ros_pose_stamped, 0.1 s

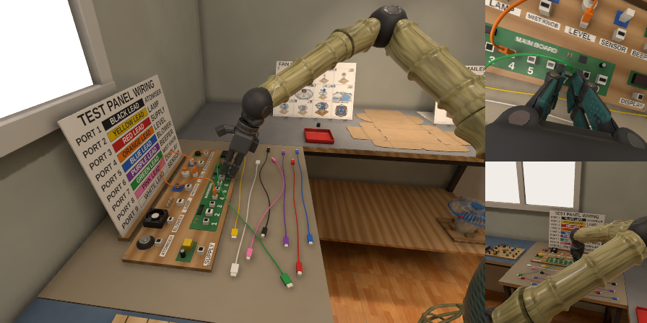R 754 -335 42, 36 2 -93, 5 -100 0, 15. Camera 600 305 462, 15 -85 -51, -98 -17 0
pose: {position: {x: 0.7542, y: -0.3346, z: 0.0421}, orientation: {x: -0.983, y: -0.023, z: -0.181, w: 0.006}}
gripper: {position: 0.0149}

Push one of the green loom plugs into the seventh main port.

pose: {position: {x: 0.7543, y: -0.3351, z: 0.0381}, orientation: {x: -0.983, y: -0.024, z: -0.181, w: 0.004}}
gripper: {position: 0.0000}
